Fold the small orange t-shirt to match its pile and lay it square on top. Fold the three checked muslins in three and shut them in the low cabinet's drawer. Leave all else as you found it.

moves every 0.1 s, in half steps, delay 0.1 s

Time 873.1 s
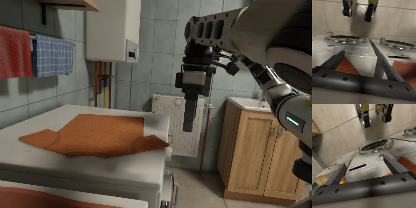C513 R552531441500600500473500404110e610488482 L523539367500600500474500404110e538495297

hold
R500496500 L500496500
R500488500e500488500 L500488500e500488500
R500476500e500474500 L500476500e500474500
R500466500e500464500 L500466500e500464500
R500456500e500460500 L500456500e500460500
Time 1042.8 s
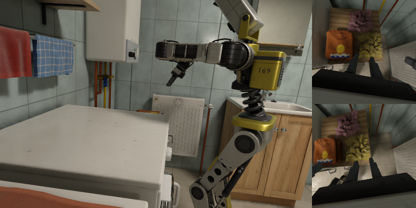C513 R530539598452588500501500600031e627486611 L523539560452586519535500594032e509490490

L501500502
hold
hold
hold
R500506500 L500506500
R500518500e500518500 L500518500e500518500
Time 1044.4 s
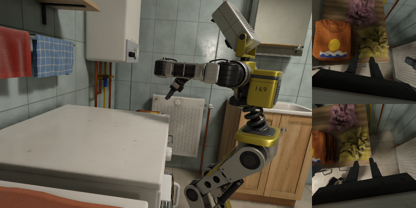C513 R530562599452588500501500600031e627508611 L523562560452586519536500593032e510512490

hold
L500500500
hold
hold
R496538501 L497538497
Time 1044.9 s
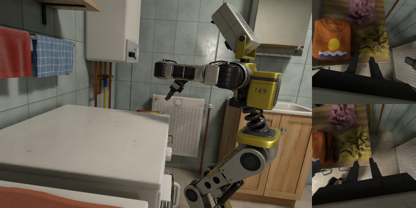C513 R530562599452588501501500600031e627508611 L523562560452585519536499593032e510512490

R492576499 L493576495
R490594501 L489592496
R490588501 L490590495
R492588499 L491588492
R490586498 L491584492
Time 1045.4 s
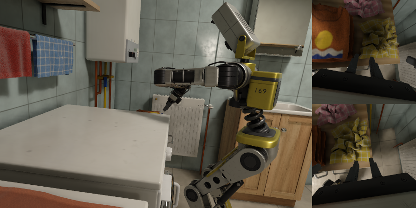C513 R527585599452588500501500600031e623519610 L521584559452586519535500593032e510524489

R492562499 L492562497
R492534499 L492536499
R493522501 L493522501
R492522499 L492522499
R491524502e486504496 L490524501
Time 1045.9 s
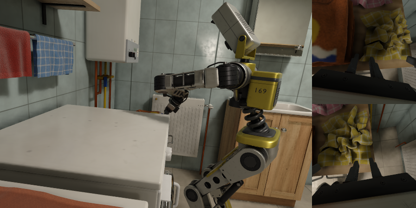C513 R525596599452588500501500600031e619524608 L519595558452585519536500593031e511530488

R491524502 L487528501e501508502
R490522501 L486530499
R491520502 L487526501500500500500
R496512501 L494514500
hold
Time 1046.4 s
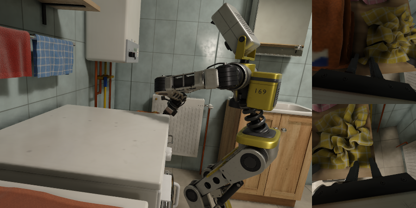C513 R523601599452588500501500600031e616526607 L517600558451585518535501594032e511532488

hold
hold
hold
hold
hold
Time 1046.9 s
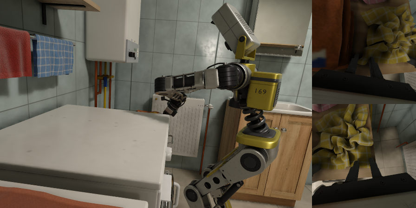C513 R523601599452588500501500600031e616526607 L517601559451585518535500594032e511532488

hold
R500504500 L500504500
R500506500500500500497 L500506500500500500497
hold
hold
hold
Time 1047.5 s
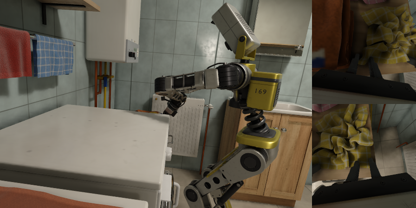C513 R523601599451587501501500600028e616526607 L517601559451585519535499594029e511532488

hold
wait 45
R500508500500500497496 L500506497497500500495
hold
hold
R501506502500500500500
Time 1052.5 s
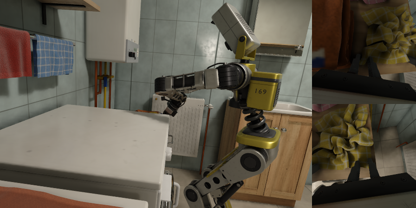C513 R523601599452588501501500600024e616526607 L517601559451585519535500594024e511532488

R501506502500500500496 L500506500500500500496
hold
hold
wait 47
R500506500500500500495 L499506498497500500496
hold
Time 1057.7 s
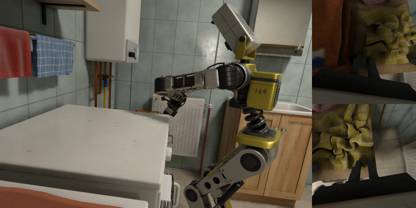C513 R523601599452587501501500600018e616526607 L517601559451585519536499593020e511532488

hold
R500508500500500497500
R501508502500500497496 L500506497499500498496
hold
R501506502
